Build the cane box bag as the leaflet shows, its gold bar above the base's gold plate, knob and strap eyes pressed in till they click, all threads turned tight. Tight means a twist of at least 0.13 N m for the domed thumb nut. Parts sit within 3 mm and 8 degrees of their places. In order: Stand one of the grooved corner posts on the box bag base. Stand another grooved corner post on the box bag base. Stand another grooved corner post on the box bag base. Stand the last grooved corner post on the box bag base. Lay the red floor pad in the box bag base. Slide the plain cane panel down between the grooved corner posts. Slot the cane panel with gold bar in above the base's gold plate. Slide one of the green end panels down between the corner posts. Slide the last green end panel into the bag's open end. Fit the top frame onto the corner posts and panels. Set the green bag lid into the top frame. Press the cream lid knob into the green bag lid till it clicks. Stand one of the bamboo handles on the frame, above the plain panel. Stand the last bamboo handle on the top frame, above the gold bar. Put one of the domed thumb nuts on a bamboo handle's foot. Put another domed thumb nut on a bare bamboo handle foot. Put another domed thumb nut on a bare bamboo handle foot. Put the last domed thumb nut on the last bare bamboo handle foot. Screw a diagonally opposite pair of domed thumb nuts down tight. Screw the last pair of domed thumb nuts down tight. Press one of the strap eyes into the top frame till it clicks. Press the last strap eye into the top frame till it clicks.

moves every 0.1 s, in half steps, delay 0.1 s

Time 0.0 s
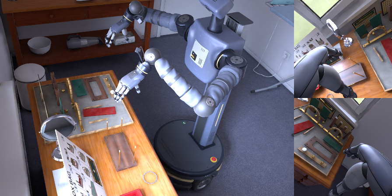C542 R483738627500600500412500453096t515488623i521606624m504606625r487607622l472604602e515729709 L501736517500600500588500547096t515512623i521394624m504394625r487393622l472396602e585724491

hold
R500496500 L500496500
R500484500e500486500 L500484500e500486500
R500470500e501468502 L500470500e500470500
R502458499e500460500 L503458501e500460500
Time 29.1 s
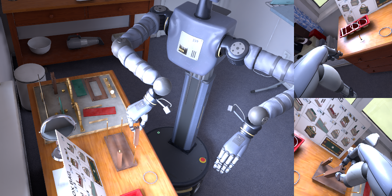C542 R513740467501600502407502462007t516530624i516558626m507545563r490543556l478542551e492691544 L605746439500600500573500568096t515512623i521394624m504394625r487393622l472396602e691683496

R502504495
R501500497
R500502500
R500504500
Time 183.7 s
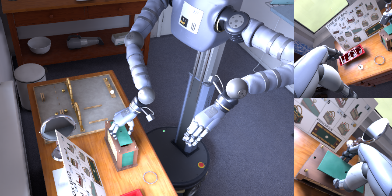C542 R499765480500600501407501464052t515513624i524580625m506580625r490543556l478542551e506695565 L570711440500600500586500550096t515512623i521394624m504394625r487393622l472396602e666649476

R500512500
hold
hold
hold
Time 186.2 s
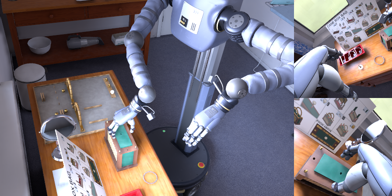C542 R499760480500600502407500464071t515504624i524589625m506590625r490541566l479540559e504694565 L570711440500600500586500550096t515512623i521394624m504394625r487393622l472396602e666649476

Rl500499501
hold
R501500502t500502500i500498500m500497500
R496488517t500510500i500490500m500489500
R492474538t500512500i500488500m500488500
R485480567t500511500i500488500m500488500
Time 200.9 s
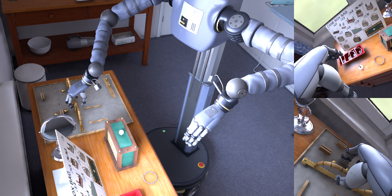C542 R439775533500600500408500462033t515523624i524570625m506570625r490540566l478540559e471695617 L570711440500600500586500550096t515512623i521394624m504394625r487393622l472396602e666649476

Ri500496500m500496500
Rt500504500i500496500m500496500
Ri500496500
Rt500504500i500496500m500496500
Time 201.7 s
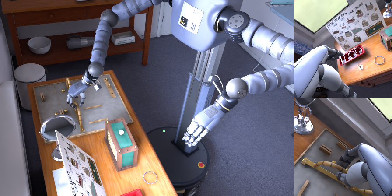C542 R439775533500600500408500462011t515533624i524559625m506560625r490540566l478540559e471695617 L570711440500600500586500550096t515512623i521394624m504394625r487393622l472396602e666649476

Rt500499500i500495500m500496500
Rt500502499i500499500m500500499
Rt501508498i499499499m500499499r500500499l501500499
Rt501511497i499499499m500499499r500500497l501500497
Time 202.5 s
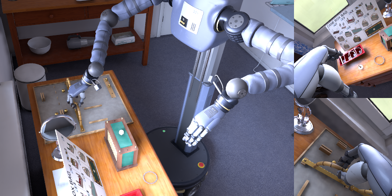C542 R439775533500600500408500462008t515536624i523558626m506558625r490540562l479540556e471695617 L570711440500600500586500550096t515512623i521394624m504394625r487393622l472396602e666649476

Rr500500497l500501498
R500488500
R500468500i500496499r500501497l500501498
R507448491
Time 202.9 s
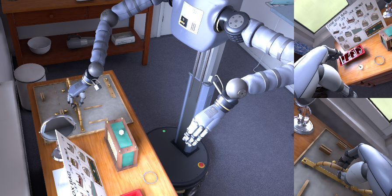C542 R439773533500600500408500462008t515535624i523558625m506558625r490540559l478541553e470694618 L570711440500600500586500550096t515512623i521394624m504394625r487393622l472396602e666649476

R523432473e487472490
R539428455r500501499l500501498e490474472
R551434441e498482455
R556444433e506490443
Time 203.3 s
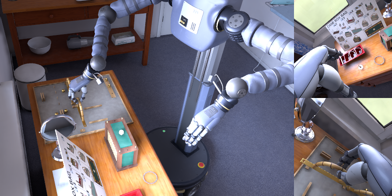C542 R445759526500600500408500462008t515535624i524558625m506558625r490541557l478542551e469689613 L570711440500600500586500550096t515512623i521394624m504394625r488393622l472396602e666649476

R559448429r499502499e511490434
R561454428e516492430
R563456428e521492428
R563460428e525490426
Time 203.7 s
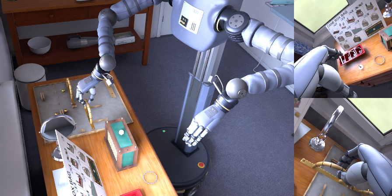C542 R458749511500600500408500462008t515535624i524558625m506558625r490543556l478542550e472687598 L570712440500600500586500550096t515512623i521394624m504394625r487393622l472396602e666649476

R564462427e531488424
R565468424e540490420
R565470424e546488419
R564478425e552488423
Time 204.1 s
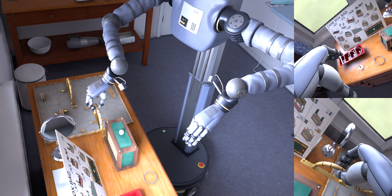C542 R472741494500600500408500462008t515535624i524558625m506558625r490543556l478542550e480685581 L570711440500600500586500550096t515512623i521394624m504394625r487393622l472396602e666649476

R563488428e557488425
R554504442e549482438
R534518464e535486459
R514518481
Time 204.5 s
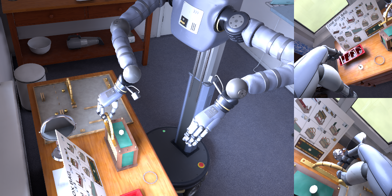C542 R484740480500600500408500462008t515535624i524558625m506558625r490543556l478542550e491682568 L570711440500600500586500550096t515512623i521394624m504394625r487393622l472396602e666649476

hold
hold
R499500503
hold
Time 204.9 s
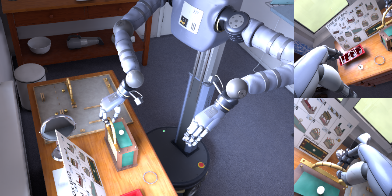C542 R485742479500600500408500462008t515535624i524558625m506558625r490543556l478542550e492682567 L570711440500600500586500550096t515512623i521394624m504394625r487393622l472396602e666649476

R505498502
R510498509t500507498m499496498
R511498511
R508500508
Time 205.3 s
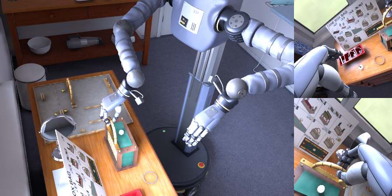C542 R487742480500600500408500462008t515535624i524558625m506558625r490543556l478542550e491682568 L570711440500600500586500550096t515512623i521394624m504394625r487393622l472396602e666649476

R506502504
R503502503
R503502501
R501502502
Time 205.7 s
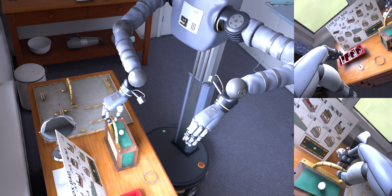C542 R488742480500600500408500462008t515535624i524558625m506558625r490543556l478542550e491683568 L570711440500600500586500550096t515512623i521394624m504394625r487393622l472396602e666649476

R499504503
R498504501
R498506501
R500506500
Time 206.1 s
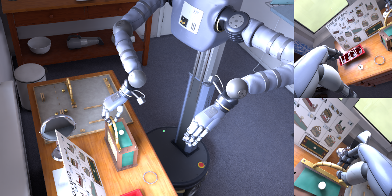C542 R487743480500600500408500462008t515535624i524558625m506558625r490543556l478542550e491683568 L570711440500600500586500550096t515512623i521394624m504394625r488393622l472396602e666649476

R503506501
R503506501
R501508502
R499510503
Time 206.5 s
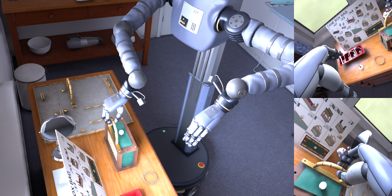C542 R488745480500600500408500462008t515535624i524558625m506558625r490543556l478542550e492684568 L570711440500600500586500550096t515512623i521394624m504394625r487393622l472396602e666649476

hold
hold
hold
hold
R506504498502500504500
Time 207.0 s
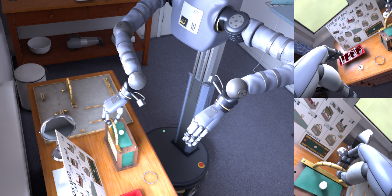C542 R488746481500600500408500462008t515535624i524558625m506558625r490543556l478542550e492685568 L570711440500600500586500550096t515512623i521394624m504394625r487393622l472396602e666649476

R509508496503498507500
R507506497
R502502499501500502500
hold
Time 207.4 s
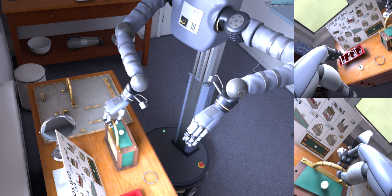C542 R489747480497600502408497461008t515535624i524558625m506558625r490543556l478542550e494685567 L570711440500600500586500550096t515512623i521394624m504394625r487393622l472396602e666649476

hold
Rt500504499i499498499m500498499
Rt499500500i500499500m500499500
Rt500499500i500502500m500502500
Rt500497500i500503500m500503500
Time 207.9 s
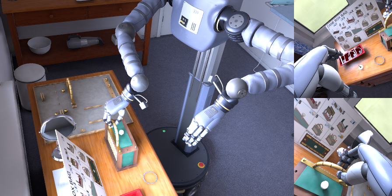C542 R489747480496600502408497461010t514534624i524558625m506558625r490543556l478542550e494685567 L570711440500600500586500550096t515512623i521394624m504394625r487393622l472396602e666649476

Rt500496500i500504500m500504500
Rt500492500i500508500m500508500r500499502l500499501
Ri500507500r501497503l501498505
Ri500505500r500498506l500499504
